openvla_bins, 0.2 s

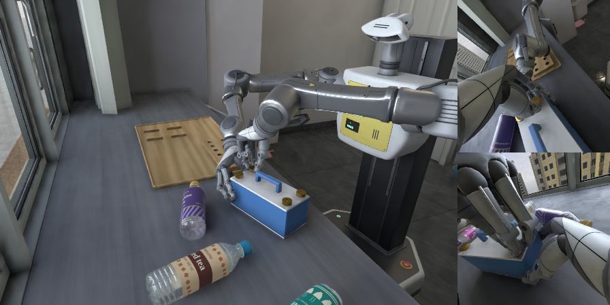R 48 106 889, 53 79 -31, -76 28 -58, 85, tips 10 0 134, 26 105 137, 8 98 136, -11 46 60. L 71 39 873, -1 90 43, 50 37 -78, 13, tips 16 -36 134, 27 -65 136, 7 -67 136, -11 -47 60. Base. Camera 521, 0 -90 -43

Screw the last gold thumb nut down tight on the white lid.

128 128 128 128 128 128 173 128 128 128 128 128 128 128 128 128 128 128 128 128 128 128 127 198 162 0 128 128 128 128 128 128 128 128 128 128 128 128 128 128 128
